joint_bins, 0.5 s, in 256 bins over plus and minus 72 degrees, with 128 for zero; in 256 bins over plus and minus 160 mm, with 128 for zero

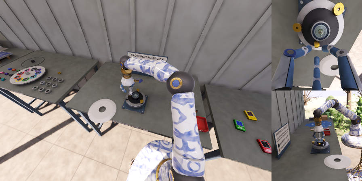R joints -13 48 52 73 -37 77 -95, 470 365 119, 0 -1 -100, -93 36 0, 33, tips 0 -25 147, 21 12 147, -21 12 146. Torso joints 500. Base. Head 17 48. Camera 16 174 673, 64 19 -74, 29 -96 0

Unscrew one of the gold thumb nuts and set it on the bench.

126 129 127 128 125 129 125 60 128 128 128 128 128 128 128 128 128 128 128 128 128 128 128
